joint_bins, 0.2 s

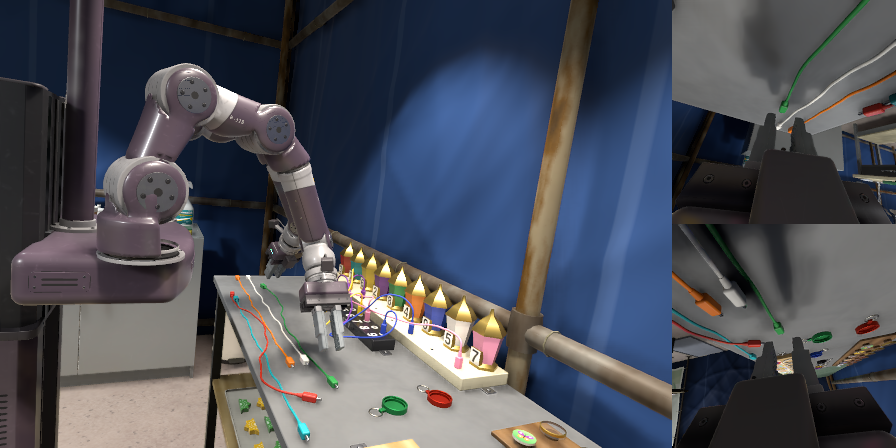R joints -19 17 70 65 -48 54 -30, 405 -216 892, -1 -64 -77, 100 -4 3, 22. L joints -4 26 54 72 -47 51 -31, 416 289 895, -14 58 -80, -96 -28 -3, 22. Torso joints 740. Base. Camera 81 -902 1223, 40 91 -12, 91 -39 12

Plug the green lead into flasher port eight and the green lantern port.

120 136 133 127 113 133 138 61 126 143 131 120 110 139 135 61 128 128 128 128
